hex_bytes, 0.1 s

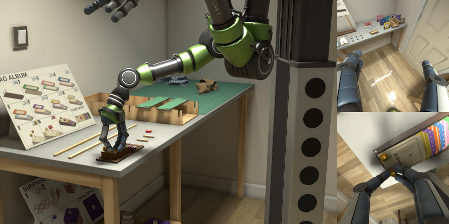R -187 497 1524, 2 100 0, 72 -1 69, 7, tips 0 -14 145, 12 10 146, -12 10 147. L -141 24 1007, -73 57 -38, -47 -1 88, 126, tips 0 75 145, 12 -74 147, -12 -74 147. Base. Camera 547, 0 24 97, 100 0 0

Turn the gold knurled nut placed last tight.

8037FC7FD8077FB887FFF800800800800800800800800800800800800800800800000800800800800800800800800800800800800
